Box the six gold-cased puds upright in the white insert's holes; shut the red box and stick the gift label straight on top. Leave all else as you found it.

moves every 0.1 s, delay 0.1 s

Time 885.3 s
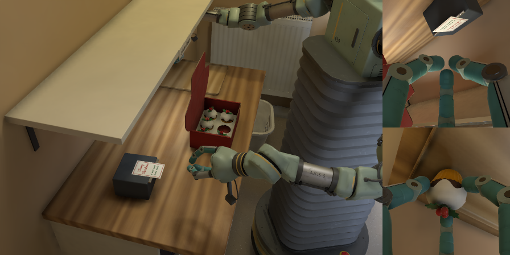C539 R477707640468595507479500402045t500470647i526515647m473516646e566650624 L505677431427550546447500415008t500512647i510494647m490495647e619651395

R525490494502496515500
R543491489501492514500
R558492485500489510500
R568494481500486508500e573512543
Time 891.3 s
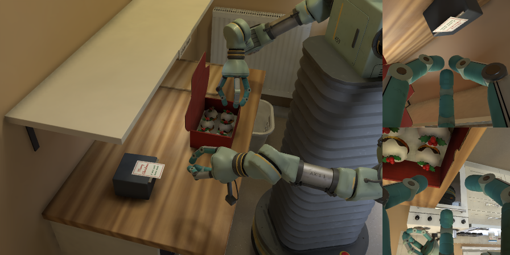C539 R541679511500585447585472456051t500466646i529517647m471517646e563665598 L505677430426550546447500415008t500512647i510494647m490495647e618651395

R511483499487510492500
R508488500491507494500
hold
R503496501
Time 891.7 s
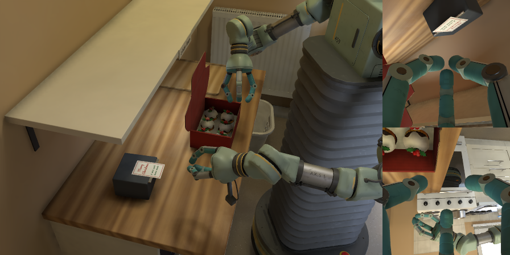C539 R543674510501578437578460452051t500466646i529517647m471517646e566668600 L505677430426550546447500415008t500512647i510494647m490495647e618651395

hold
R501499501499500500500
R501499501
hold
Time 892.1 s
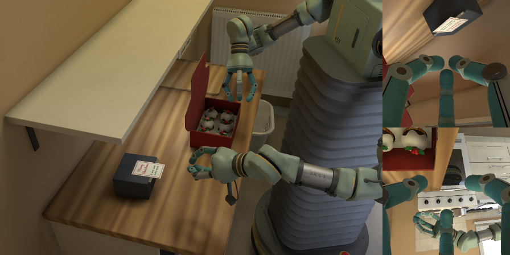C539 R544674510501577436578460452051t500466646i529517647m471517646e567668601 L505677430426550546447500415008t500512647i510494647m490495647e618651395

hold
B499505493
B498515482
B497526468
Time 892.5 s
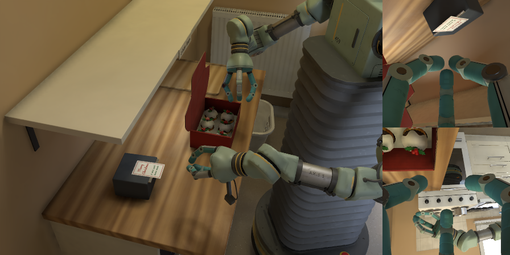C539 R544674511500577436577459451051t500466646i529517647m471517646e569668600 L503677432428550547445499416008t500512647i510494647m490495647e616651393

B496536456
B495545445
B494553435
B494559428
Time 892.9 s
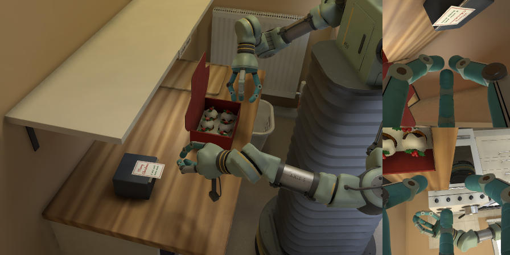C539 R547674509490577437569460440051t500466646i529517647m471517646e585668594 L495677437435550558433500425008t500512647i510494647m490495647e601651383

B495562424
B495564422
B495563422
B495561424
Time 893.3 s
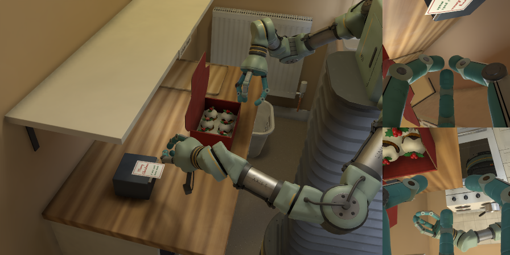C539 R551674507476577441554460426051t500466646i529517647m471517646e607668582 L485677448450550571419500442008t500512647i510494647m490495647e576651372

B495557430
B495551438
B495543448
B496533459
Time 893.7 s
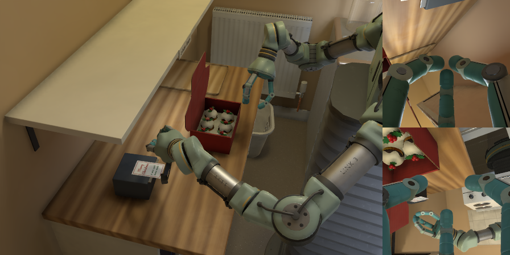C539 R553674504466577446539460417051t500466646i529517647m471517646e622668568 L477677458463550579409500458008t500512647i510494647m490495647e553651367

B497523471
B499512484
hold
hold
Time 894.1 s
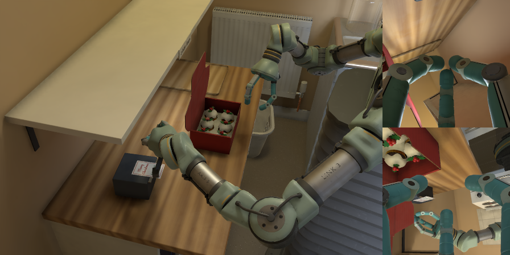C539 R554674504463577448534460415051t500466646i529517647m471517646e627668563 L476677462468550580407500463008t500512647i510494647m490495647e546651367

hold
hold
hold
hold
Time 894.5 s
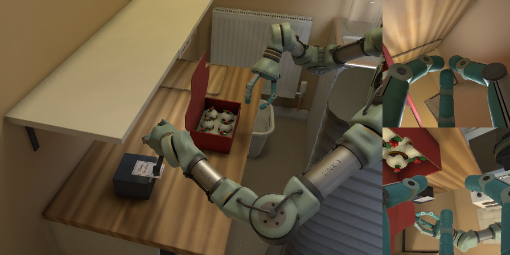C539 R554674504463577448535459415051t500466646i529517647m471517646e626668563 L476677463468550580407500463008t500512647i510494647m490495647e547651367

hold
hold
hold
R497497511498502500500t500505500i496498500m504497500 L506497506t500494500i496502500m504502500
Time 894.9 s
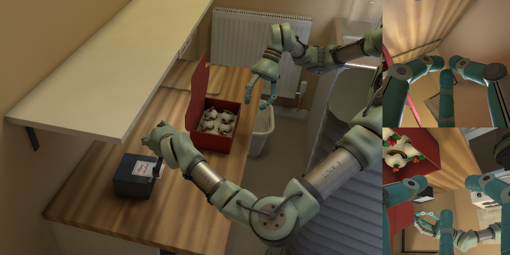C539 R554674504463577448535460415051t500466646i529517647m471517646e626668563 L476677462468550580407500463008t500512647i510494647m490495647e547651367

R491496522495503500500t500506500 L509496509500501500500
R482493539492506501500t500504499i495497499m505497499 L511496511t500494500i495503500m505502500
R476492552489507501500t500502500i498498500m502499500e507498507 L510496512t500496500i496503500m505502500
R472490561487509501500t500504500i496498500m504498500e504496507 L510497512500501500500t500495497i495503497m505503497
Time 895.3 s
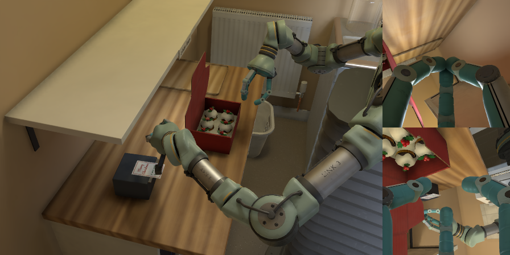C539 R549673513460573445530454417041t500472646i525514646m476514646e628667565 L478676465468550581407500464000t500507648i507496648m493496648e546651367

R471490564486509501500t500503501e500494506 L509496511t500493496i493504496m506504496
R471489565486510501500t500504500i496498500m504498500e496490506 L509496510500501500500t500494497m506504497
R471488565486510501500t500501499e491487506 L509496510500501500500t500494498m506504497
R473485565486510501500t500505499i493496498m506496498 L510496510
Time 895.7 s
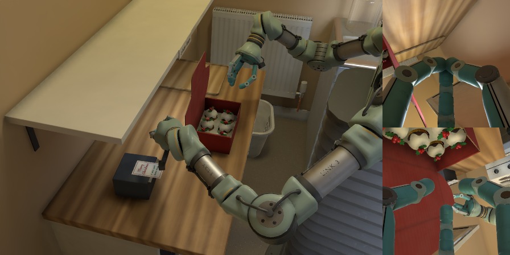C539 R538670534454564438522441423032t500476646i521512646m479512646e628665568 L481676469469550581407500464000t500507648i506496647m493496647e546652368

R474483564486510501500t500501500i499499500m501499500 L510496510
R472486564486510501500t500504499i496497498m504497498 L509496510500501500500t500494497
R469492561487510501500t500499501i502501501m498501501 L509497510
R469501547488509501500 L509497510500501500500t500495497m506503497
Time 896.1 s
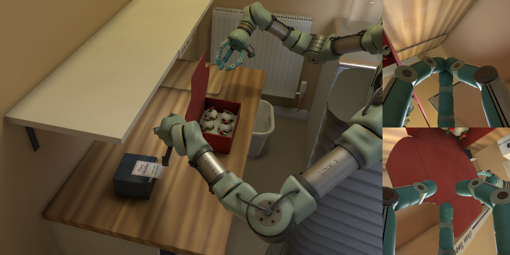C539 R528665555447553434515429431025t500479646i518510645m482510645e622657570 L483675472470550581406500465000t500506648i506496647m493496647e546652370

R471507529491508501500 L510497510500501500500
R479510508494505501500 L511497509
R487511493 L513497510
R494510485 L514498510i494503497
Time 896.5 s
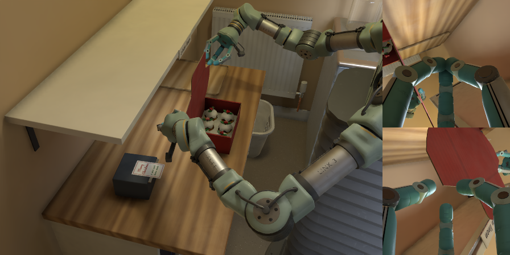C539 R520668561442547433511423437029t500477647i520511646m480511646e616654568 L486674475471550581406500466000t500506647i506496647m493496647e545653371

R497510483 L515498510
R498507485 L513499509
R498506489 L510499507
R499503492 L507499505
